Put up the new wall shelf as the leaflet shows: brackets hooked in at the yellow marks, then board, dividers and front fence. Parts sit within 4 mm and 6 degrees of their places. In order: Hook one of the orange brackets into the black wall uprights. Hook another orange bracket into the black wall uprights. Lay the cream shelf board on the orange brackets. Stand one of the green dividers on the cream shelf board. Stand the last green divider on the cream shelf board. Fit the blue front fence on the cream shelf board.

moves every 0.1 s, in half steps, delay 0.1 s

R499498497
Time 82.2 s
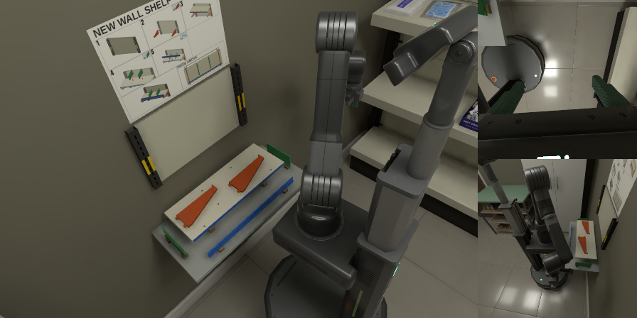C545 R584720516500600500567500575110e550601455

B496501499
B485502496
B470504491
R504498495 B457507487
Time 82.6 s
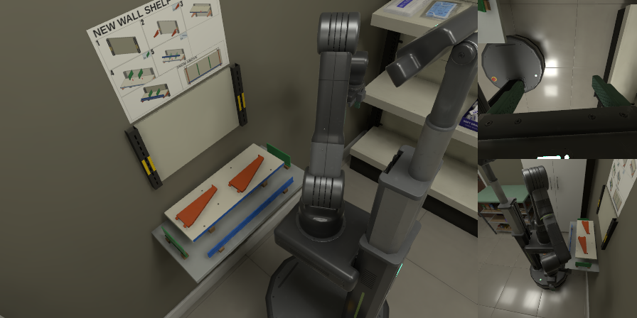C545 R589720511500600500568500574110e554601450

B448509485
B443509484
B442509483
B445509484
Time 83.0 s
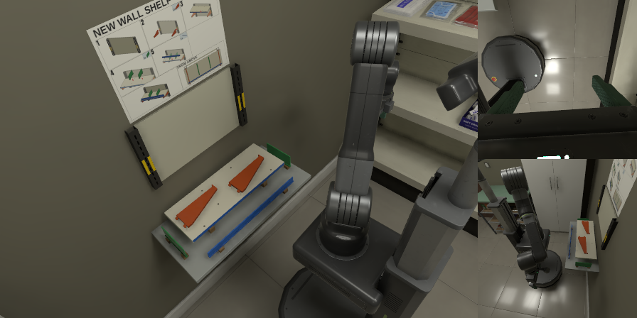C545 R607720493500600500571500571110e567601436

B452508486
B462506489
B476504493
B490501497
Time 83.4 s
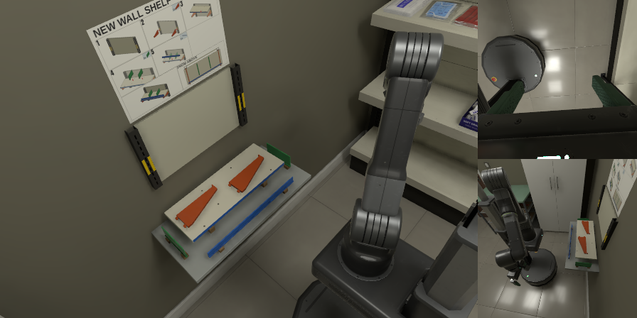C545 R623720474500600500573500568110e582601418

hold
hold
hold
R499498496
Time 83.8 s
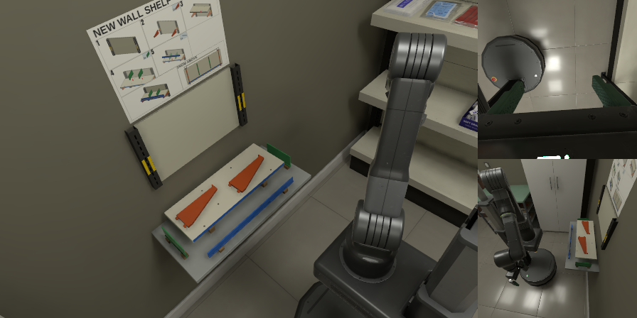C545 R624720474500600500574500568110e584601416

hold
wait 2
R498508499e500510500
R498522499e500524500
R499538497e501538503
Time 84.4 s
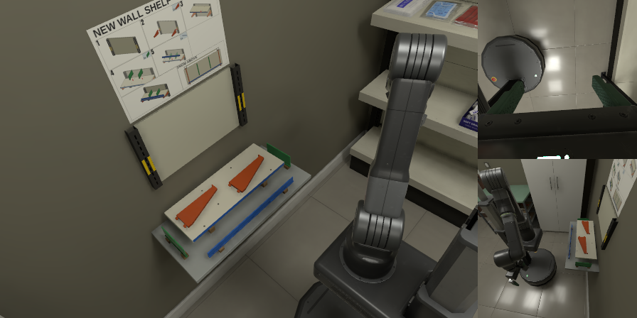C545 R624721474500600500574500568110e584602416

R499548497e503544505
R499550497e503546505
R498546499e501544503
R498540499e500542500
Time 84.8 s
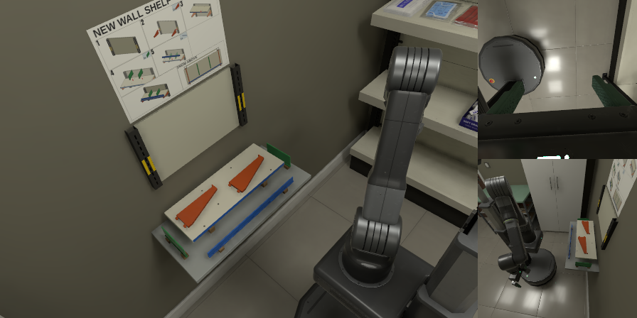C545 R624731474500600500574500568110e584611417

R498538499e500542500
R499538497e500542500
R499534497e499540496
R501520498e498530493
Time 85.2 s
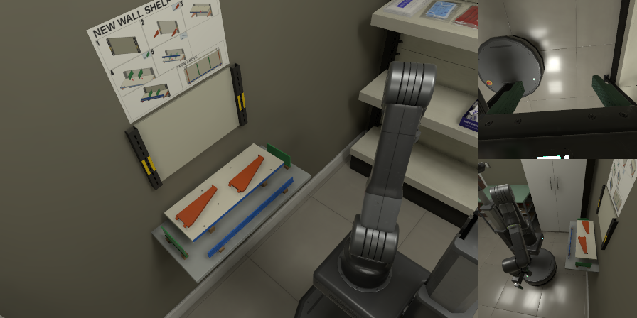C545 R624740474500600500574500568110e584620417

R500504500
hold
R498500499
hold
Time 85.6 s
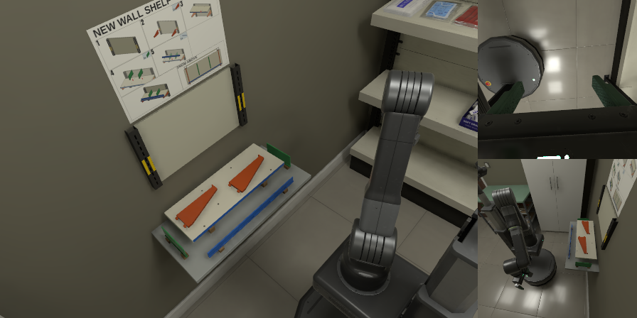C545 R624742474500600500574500568110e584623416

hold
R488498498500496500490
R472496497499492502500
R448492497501484503500
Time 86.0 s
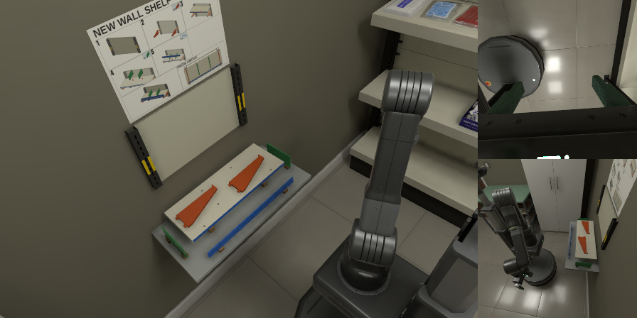C545 R623742474500600500573500569110e583623416

R427488498501478504500
R410484497500472506500
R400484496500468506500
R396482496500468506500
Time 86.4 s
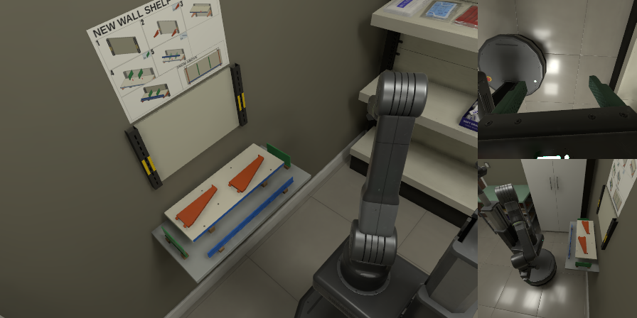C545 R608740474497600500561502579100e577621412

R396482496500468506500
R396482496501468509500
R394482496501468509500
R396484496499468508500
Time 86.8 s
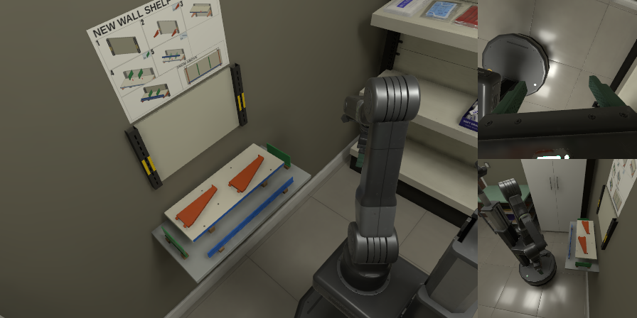C545 R583736473492600499537504593100e568618404

R396484496499468508500
R396486496499466508500
R393488498499468508500
R392492499502468507500
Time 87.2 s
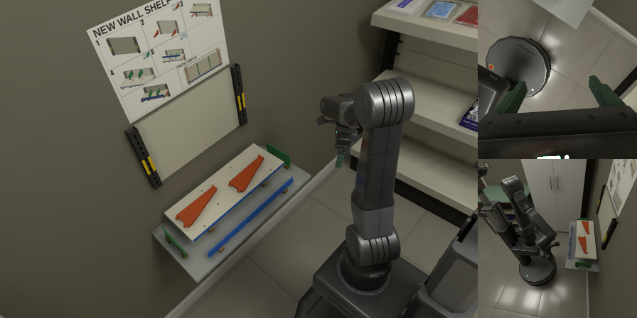C545 R560733473488599495513506599100e563618402

R395494498502468507500
R395496498499468508500
R394498500499468508500
R394500502499468508500
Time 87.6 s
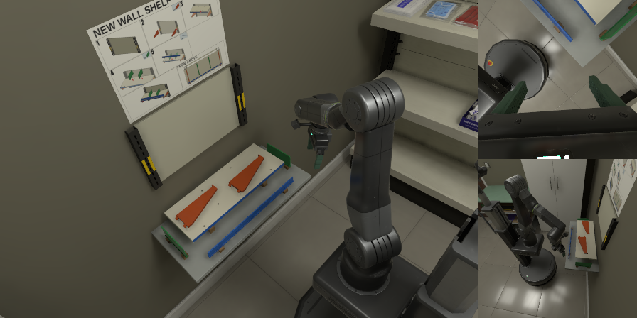C545 R540732472485599493491506599100e559618403

R394502500499468508500
R396502501499468508500
R396504503501470509500
R396504503502470507500
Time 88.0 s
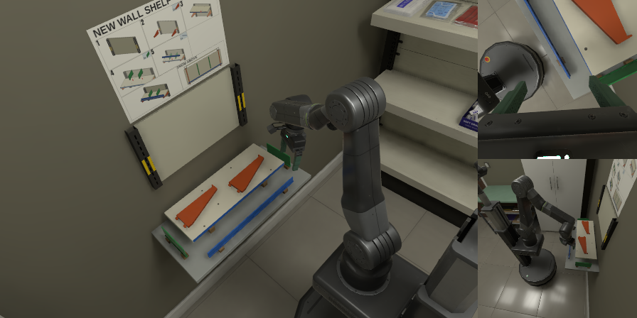C545 R517732473483598488467505594100e550621407

R396504501500468506500
R396504501499468508500
R398504501499470508500
R407502500502472507500
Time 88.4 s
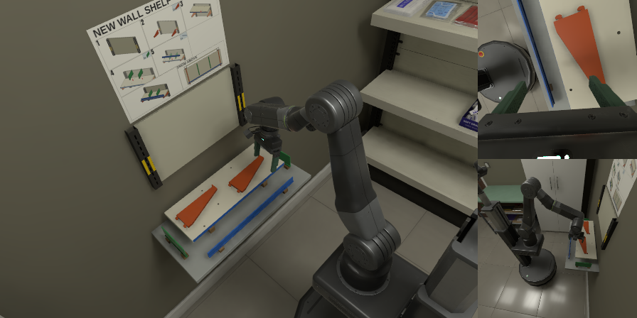C545 R494733473481597484446503584100e540625413

R420502500502476507500
R443502500501484504500
R466500499499490504500
R485498499
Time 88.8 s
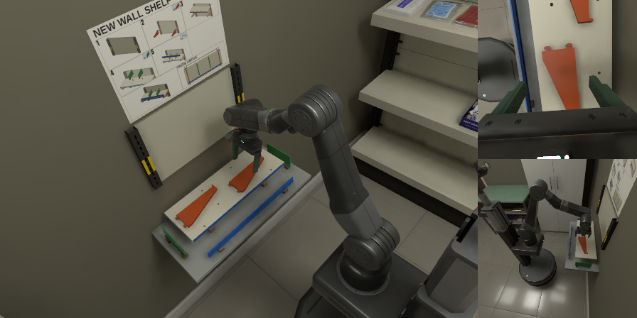C545 R476734474481596481431501572100e530630417

hold
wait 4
R503498499
hold
hold
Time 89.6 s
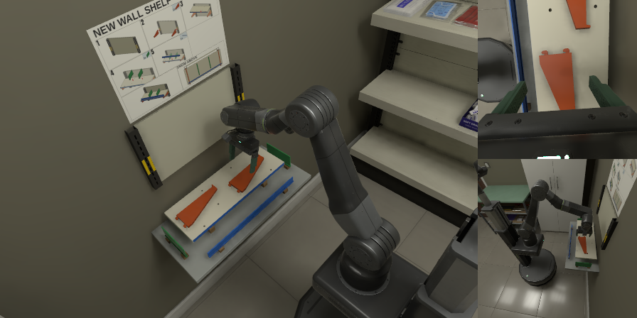C545 R475734474480596481430500572100e530630417

R499504496497500503496
R494512492494500506500
R488526485487498514500
R482536477480498521500
R479544474477500524500
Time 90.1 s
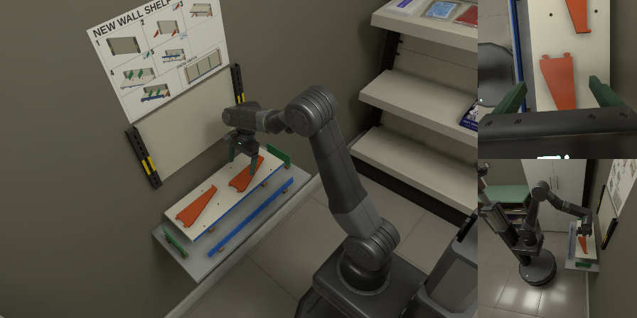C545 R473737472475594475430500571100e529632419

R477546473476500526500
R482548477478500522500
R487548483484500516500
R493538489492500510500
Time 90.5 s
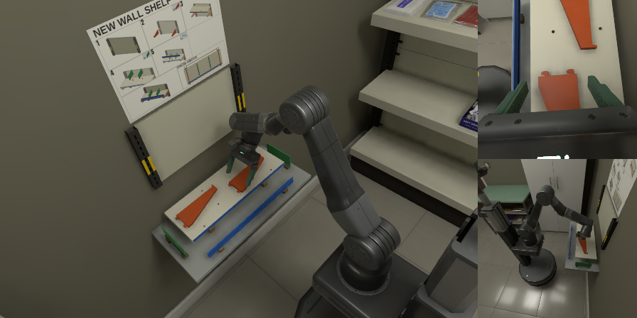C545 R469747467460582460430500571096e526637428

R499526496497500503500
R503514499
hold
hold
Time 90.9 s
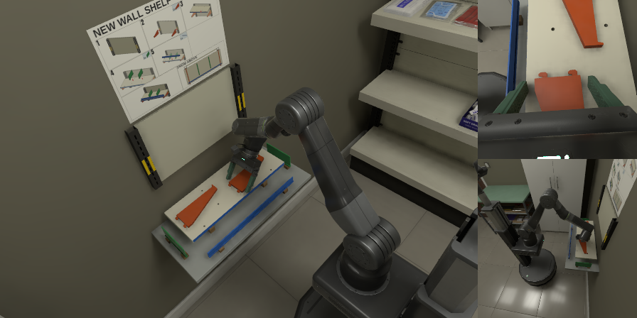C545 R468754466457579457430500571096e524641432

R501498498
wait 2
R501498498500500500460
R501498498500500500460
R501498498500500500460
hold
R501500498502500501460
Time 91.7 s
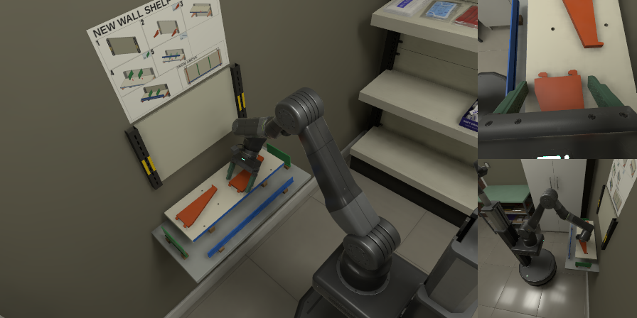C545 R468754466457579457430500571091e524641432

R503500499502500501460
R503500499500500500490
R501500498500500500490
R501494498500500500490
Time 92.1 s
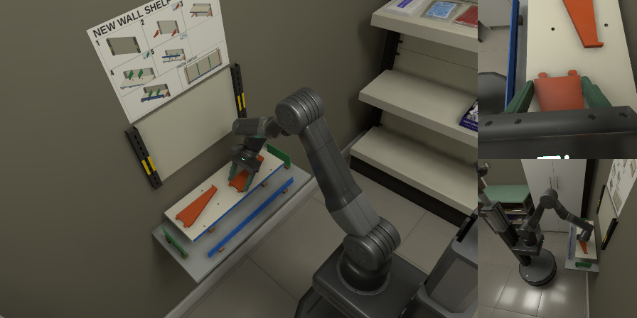C545 R468754466457579457430500571075e524641432

R503482497
R506462494
R510442489
R510440489
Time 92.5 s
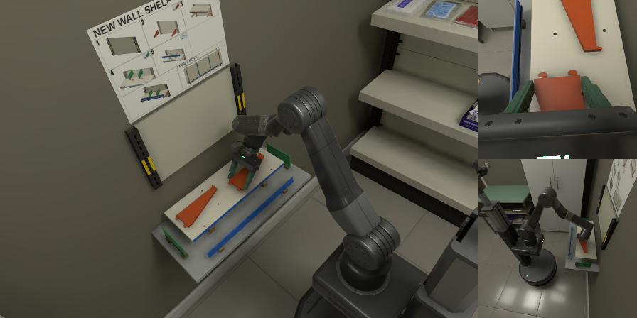C545 R469749465456579457430500571075e526639430

R507454492
R504472495
hold
hold
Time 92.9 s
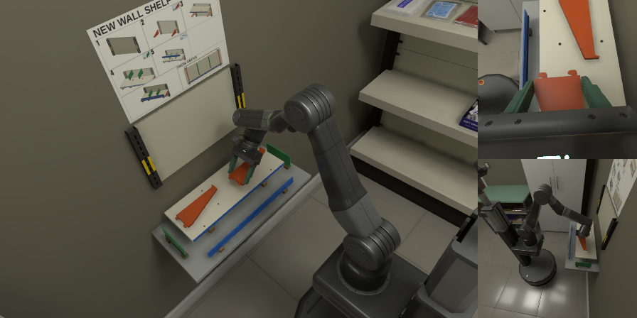C545 R470740464456579457430500571075e530634425

hold
R504494501504502499500
R506490506510506497500
R509482510515512494500
R512476515521516494500
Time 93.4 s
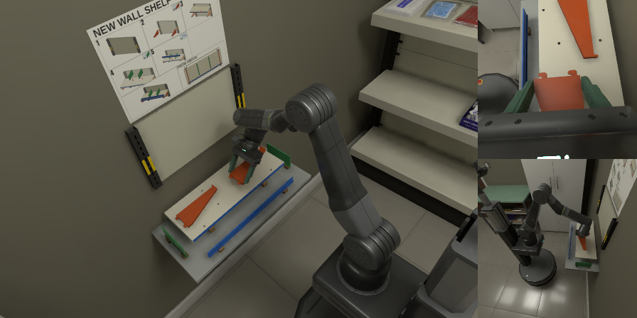C545 R470740464456581460431499573075e531633423

R517470518525520494500
R518466521527524490500
R519466524529524491500
R519466524529524491500
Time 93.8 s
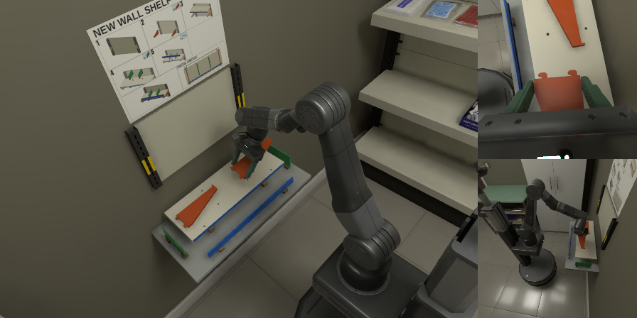C545 R474734468456588481442489581075e536627414

R520464522529524491500
R520464522529524491500
R519464524529524491500
R521466524529524491500
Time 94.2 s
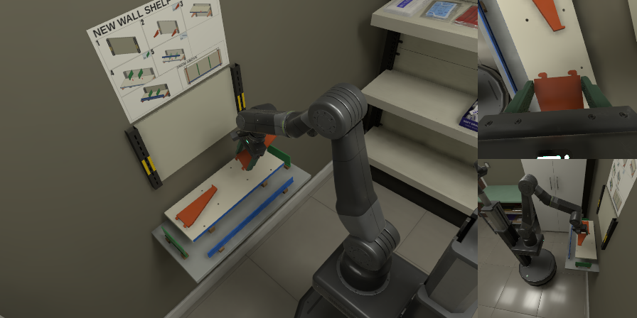C545 R478727474461592507456475586075e542621403

R521466524530522491500
R519466525530522493500
R516466527530522493500
R516466529532522494500
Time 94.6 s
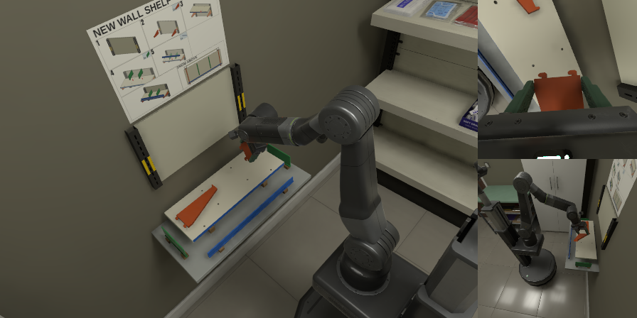C545 R482719479470590533469458586075e546619396

R515466530532522494500
R513468530531520496500
R512470532533520496500
R512470534535520497500
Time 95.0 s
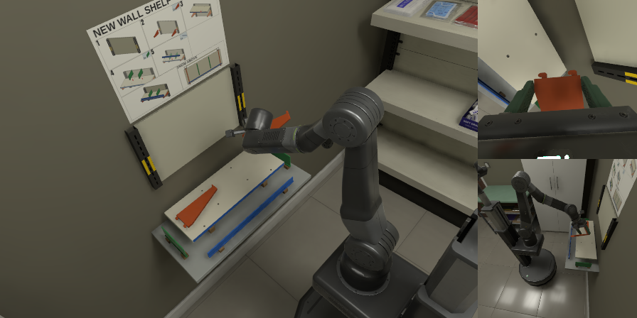C545 R485712487483579559482439577075e547618394

R507470534534518499500
R507472534534516499500
R507474536534516499500
R502474537535514501500
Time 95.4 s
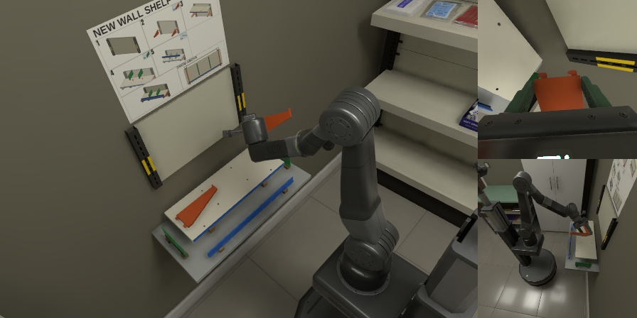C545 R487706493492564577489423563075e545619396

R500474538535514501500
R502474539535514501500
R500474538535512501500
R500476536536512500500
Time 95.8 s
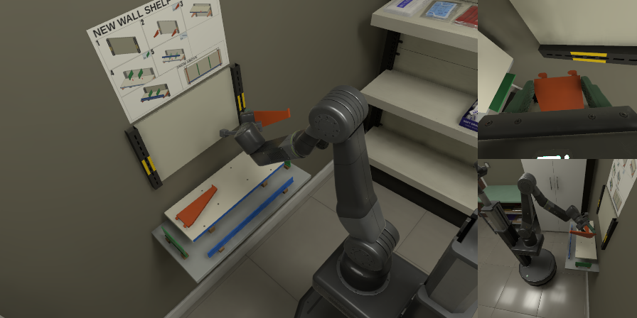C545 R487701502501542591496409542075e540621402

R500478536536514500500
R500478536535512501500
R500478532534510501500
R502480526529510501500
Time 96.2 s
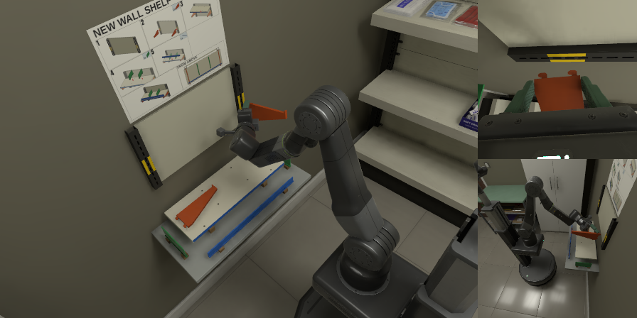C545 R487697510510517598499401517075e533626410

R500484519521508501500
R501490511513506500500
R503494503
hold
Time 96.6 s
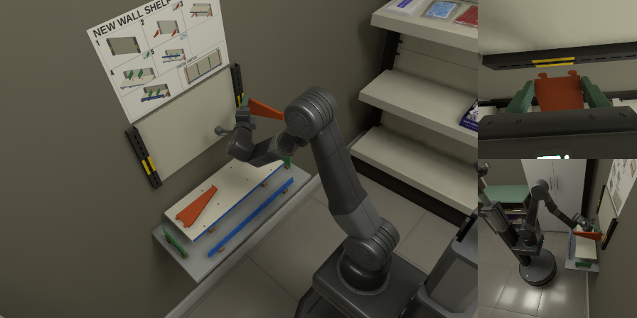C545 R486694515516501599500400500075e528630416

R503498499
hold
R500498500
R496498505
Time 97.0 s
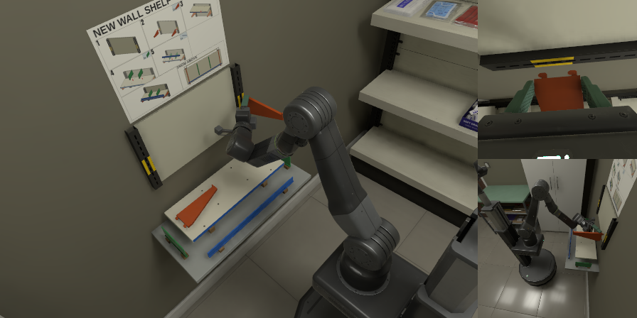C545 R487694515516500599500400500075e528631416

R492498510
R491498514
R489498513
R490498511
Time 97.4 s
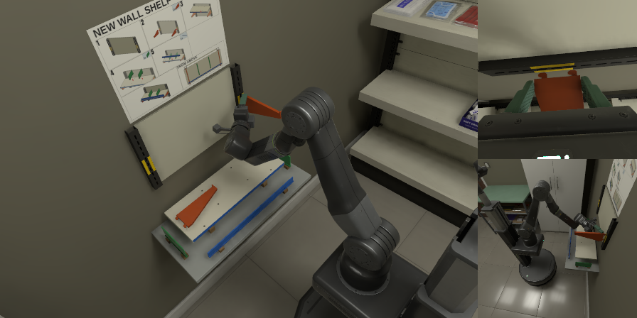C545 R485694518516500599500400500075e527632418

R490498509501500498500
R493498508
R494498506
R497502503
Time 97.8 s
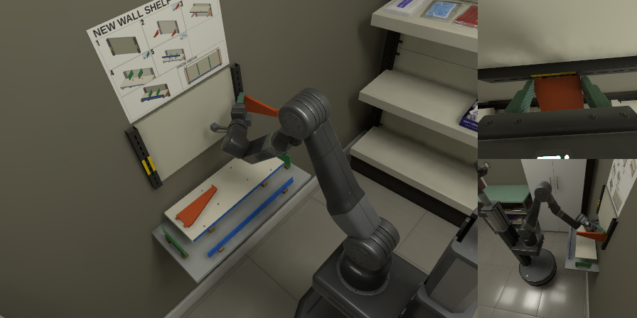C545 R482694520516500599500400500075e526633419

R500506500
R503510499
R503508499
R501504498
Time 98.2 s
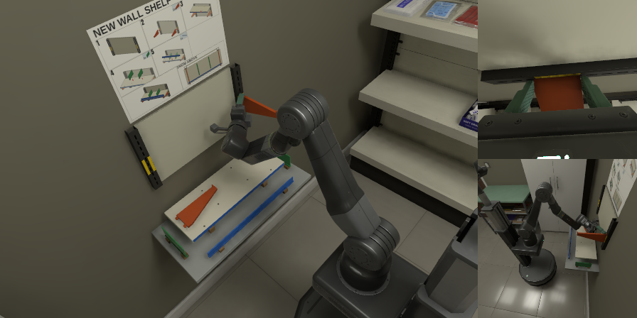C545 R482696520516500599500400500075e525634420

hold
hold
R501498498
hold
R503498499500500500500
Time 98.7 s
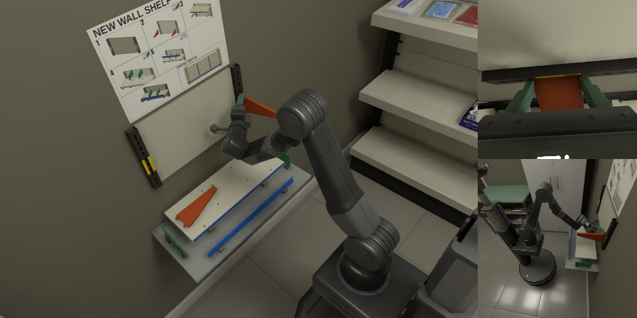C545 R482696520516500599500400500075e524634421

hold
R503498499500500500517
hold
hold
hold
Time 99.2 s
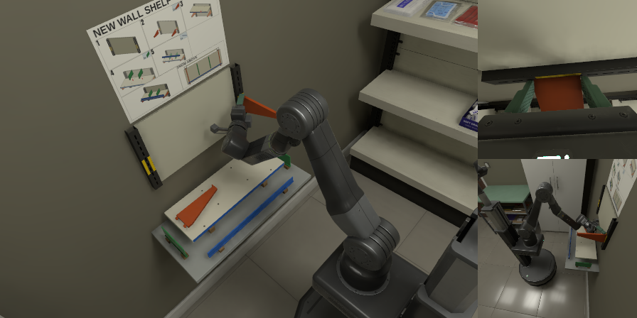C545 R482696520516499599500400499080e525634421

hold
hold
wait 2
R498500487
R495502471498498499500
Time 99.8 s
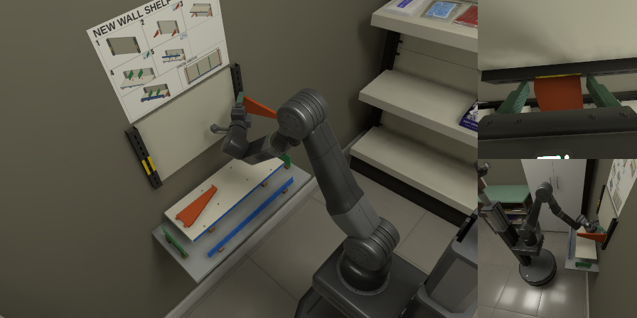C545 R482696520516500599500400500092e525634421

R486504447494496500500
R479506432490494499509
R468514432480490495500
R463520441472486495500
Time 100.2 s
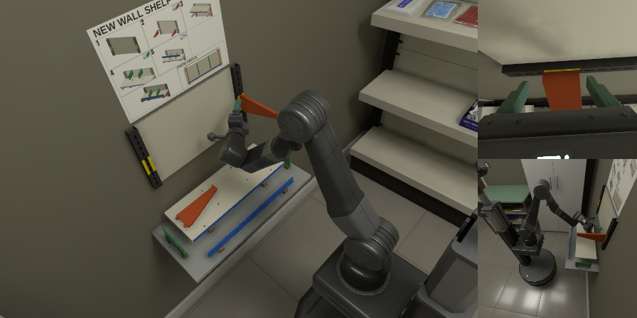C545 R478697509512505599499400506092e525632414

R463522447470484496500
R462522449468482495500
R462522449468482495500
R462524449468482495500
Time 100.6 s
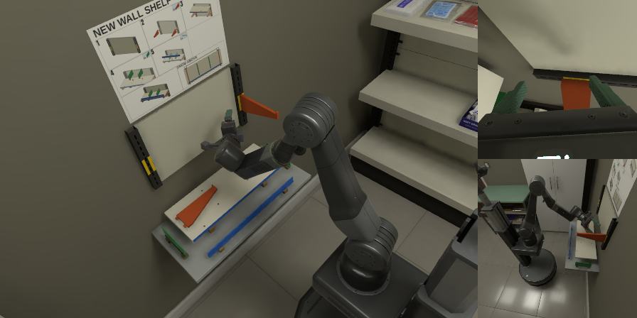C545 R469702497501528596493404528101e527627405

R462524449468482495500
R462524449468482495500
R465524448468482495500
R463526447466482495500
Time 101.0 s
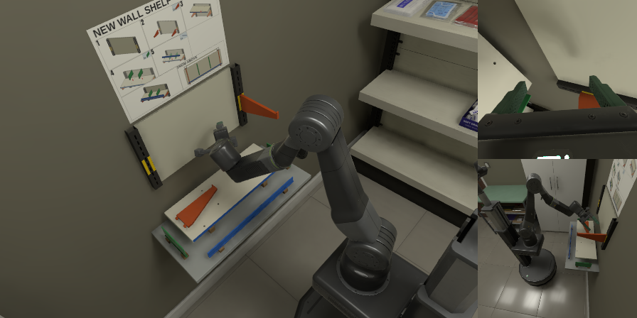C545 R460709485488553584483416551101e529624398

R463526447466482495500
R462528449468482495500
R464530450468482495500
R463530447468482495500
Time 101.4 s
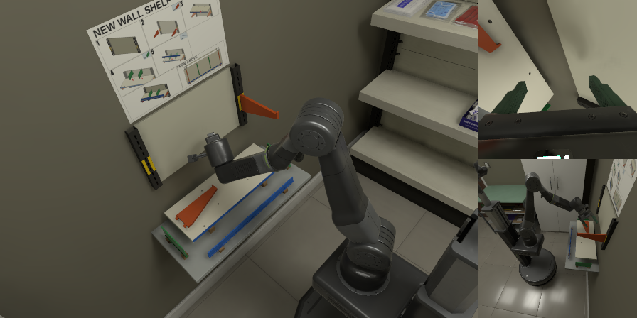C545 R452714475481570569473429565101e529624395

R463532447468482495500
R463534447468482495500
R463534447468482495500
R463534447468482495500
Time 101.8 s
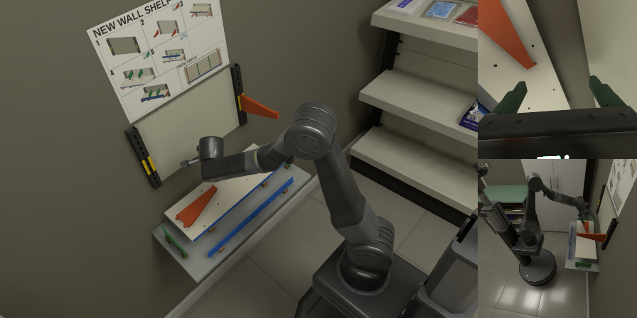C545 R444722464476585547462447576101e525625394

R463536447466482495500
R463538447466482495500
R463536447468482495500
R463536447468482495500
